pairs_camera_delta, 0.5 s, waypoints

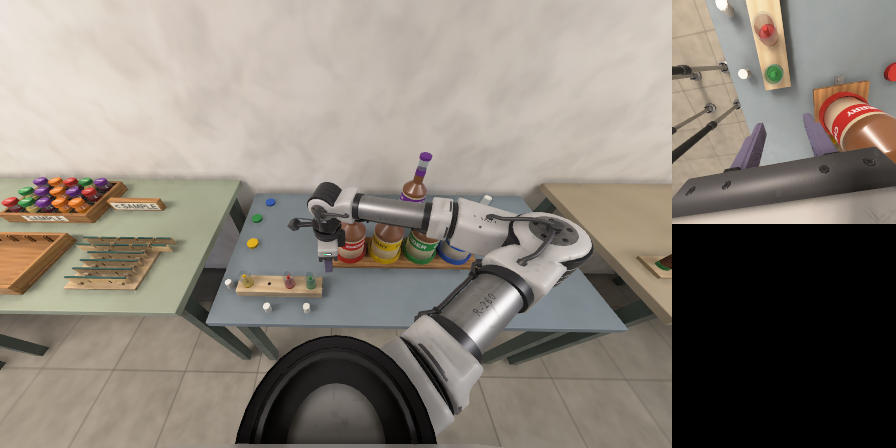R -21 101 645, 0 67 74, -5 -74 67, 52. Base. Head 0 48. Camera 1462, 0 -67 -74

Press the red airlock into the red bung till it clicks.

position x=-132 y=+39 z=+31 rotation rx=+0.1 ry=-0.2 rz=+0.1 | base forward=+0 left=+0 turn_left=+0.0 | head pan=+0.0 tilt=-0.1
